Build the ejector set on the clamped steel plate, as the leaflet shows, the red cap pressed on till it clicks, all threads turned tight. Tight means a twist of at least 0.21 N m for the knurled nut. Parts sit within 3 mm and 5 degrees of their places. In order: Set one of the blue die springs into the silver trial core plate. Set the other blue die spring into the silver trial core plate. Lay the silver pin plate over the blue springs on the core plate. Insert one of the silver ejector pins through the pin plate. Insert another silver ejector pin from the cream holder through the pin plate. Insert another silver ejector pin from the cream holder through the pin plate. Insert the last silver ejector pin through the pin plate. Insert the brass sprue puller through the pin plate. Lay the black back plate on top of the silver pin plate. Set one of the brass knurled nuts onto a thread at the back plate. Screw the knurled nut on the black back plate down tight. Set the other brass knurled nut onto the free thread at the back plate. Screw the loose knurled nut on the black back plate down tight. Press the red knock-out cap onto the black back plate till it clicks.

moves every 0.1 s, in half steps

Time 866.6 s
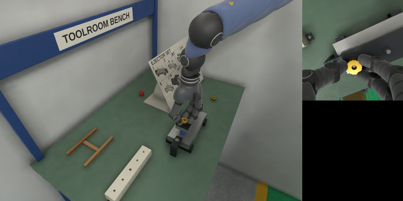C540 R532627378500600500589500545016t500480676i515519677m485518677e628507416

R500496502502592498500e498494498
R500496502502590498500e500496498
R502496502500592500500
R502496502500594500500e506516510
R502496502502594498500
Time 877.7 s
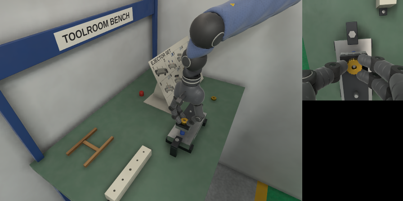C540 R533628378500600500422500563016t500480676i515518677m485518677e629515420

hold
hold
Rt500512495i500490497m500490497
R500496498500496500500t500504499i500497499m500497499
R502494498500478500500t500499500i500501500m500501500e499492494
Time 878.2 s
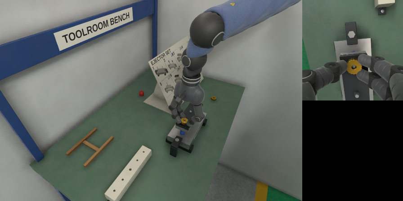C540 R533628378499600500421500562018t500479677i515519678m485519677e629514420

R502494498500454500500t500498500i500502500m500502500
R502494498500430500500t500497500i500503500m500504500
R502494500500414500500t500496500i500503500m500505500e501492496
R500496500500408500500t500494500i500506500m500507500
R500496498500408500500i500505500e501490496
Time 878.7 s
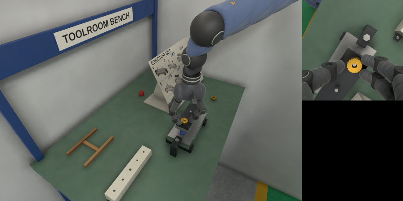C540 R533627379500600500400500493031t500473677i515526678m485525678e629511418

R500498498500408500500
R500498498500408500500i500501500e501490496
R500498500500408502500
R500496500500408502500i500499500e503490495
R498498500500408500500
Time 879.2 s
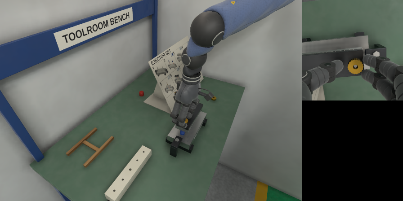C540 R533627379500600500443500418034t500471677i515528678m485528678e629507417

R497496497500408500500e495490493
R498498498500408500500
R498496498500408500500e499490496
R498496498500408500500
R497498497500408500500e499488496
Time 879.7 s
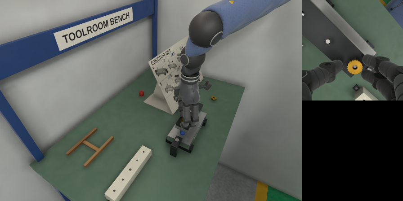C540 R532627379500600500528500404034t500471677i515527678m485528678e628504414

R499498496500408502500
R499496496500408502500e500486492
R499498496500408500500
R497496495500408500500
R497498493500406500500e497488493
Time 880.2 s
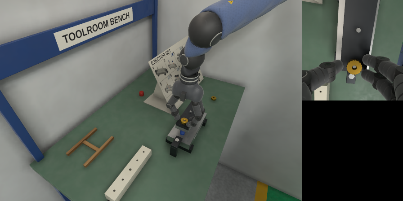C540 R532627379500600500592500462034t500471677i515527678m485528678e627500412

R499498494500404500500
R501496494500404500500e500486492
R501496496498404502500
R501498494498404502500e502486492
R501498494500402500500
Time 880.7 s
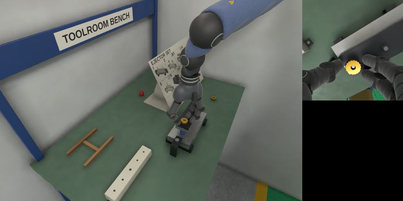C540 R532627378500600500586500551034t500471677i515527678m485528678e626495409

R501496494500402500500
R501496496500404502500e502488492
R503496497500406502500
R503498497500408500500e500486490
R503498497500408500500
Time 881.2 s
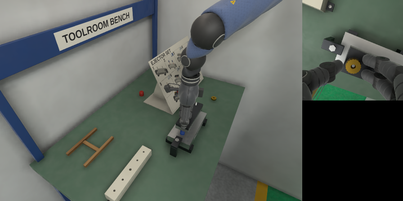C540 R532627378500600500512500599034t500471677i515527678m485528678e625490405

R503498497500408500500e500488492
R503500497500418500500e504510509
R501500496498432500500e512548538
R502500498498456500500e512554539
R502500500500482500500
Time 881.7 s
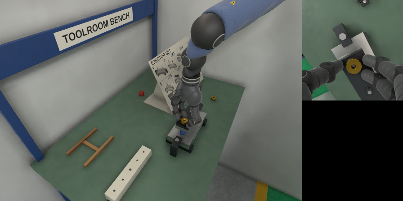C540 R533628378500600499454500589034t500471677i515527678m485528678e627495409

hold
Ri500501500
hold
hold
Rt500505500i500495500m500496500
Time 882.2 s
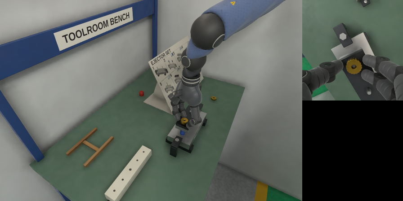C540 R533628378500600500452500588034t500471677i515527678m485528678e627495409

hold
R501496496500502500500t500505500
R499496496500506500500t500505500i500495500m500496500
R498498498500516500500t500505500i500495500m500496500e504528517
R498498498500530500500t500501500i500495500e506544528
